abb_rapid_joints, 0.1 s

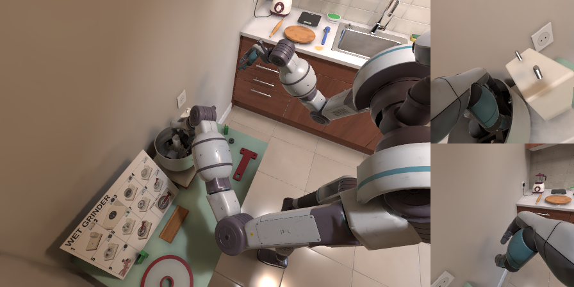R joints 15 31 13 137 2 -102 91, 559 -464 370, 63 10 -77, 17 -99 1, 17, tips 21 32 153, 23 84 155, 8 55 93. L joints 52 14 -52 96 12 -86 45, 717 -59 169, 1 6 -100, -99 11 0, 33, tips 22 -21 153, 22 -92 155, 8 -56 79. Torso joints 551. Base. Camera 384 512 1030, 16 -56 -81, -94 -34 4
T_ROB_R: MoveAbsJ [15.1,31.4,12.7,136.6,1.6,-101.7,91.1], vmax, fine, tool0;
T_ROB_R: g_MoveTo 17.0;
T_ROB_R: Set_thumb [21.1,32.1,152.8];
T_ROB_R: Set_index [22.8,84.2,154.9];
T_ROB_R: Set_middle [8.1,54.9,92.6];
T_ROB_L: MoveAbsJ [52.2,14.2,-52.2,95.5,12.3,-86.1,44.9], vmax, fine, tool0;
T_ROB_L: g_MoveTo 33.1;
T_ROB_L: Set_thumb [21.6,-20.5,153.2];
T_ROB_L: Set_index [21.6,-92.4,154.6];
T_ROB_L: Set_middle [8.5,-55.6,78.6];
Set_torso [550.5];
Set_base [0.0,0.0,0.0];

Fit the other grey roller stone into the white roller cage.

T_ROB_R: Set_thumb [21.2,31.8,152.9];
T_ROB_R: Set_index [22.1,84.7,154.9];
T_ROB_R: Set_middle [8.0,55.1,92.1];
T_ROB_L: MoveAbsJ [51.8,14.2,-52.3,95.3,12.0,-85.6,45.0], vmax, fine, tool0;
T_ROB_L: g_MoveTo 17.6;
T_ROB_L: Set_thumb [22.8,-39.9,150.0];
T_ROB_L: Set_index [24.7,-73.3,151.5];
Set_base [-0.1,0.1,0.0];
